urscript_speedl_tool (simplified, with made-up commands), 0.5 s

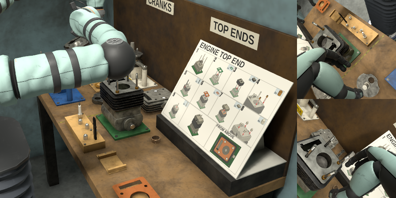R -107 447 1128, 0 100 0, 80 0 60, 36, tips 13 7 104, 13 74 105, 5 37 62. L -203 445 1356, -22 90 38, -39 -44 81, 48, tips 13 -9 105, 20 -70 105, 5 -70 105. Base. Camera 1477, 1 44 90, 100 -2 0

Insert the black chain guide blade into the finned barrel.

right: speedl(in_tool([-0.006, -0.022, 0.009, 0.00, 0.00, 0.03]), a=5)
right: rq_move(178)
right: set_thumb([0.000, 0.016, 0.000])
right: set_index([0.000, -0.015, 0.000])
right: set_middle([0.000, 0.000, 0.000])
left: speedl(in_tool([0.000, 0.000, 0.000, 0.00, 0.00, 0.00]), a=5)
left: rq_move(103)
left: set_thumb([0.000, 0.000, 0.000])
left: set_index([0.000, 0.000, 0.000])
left: set_middle([0.000, 0.000, 0.000])
set_base([0.000, 0.000, 0.000])
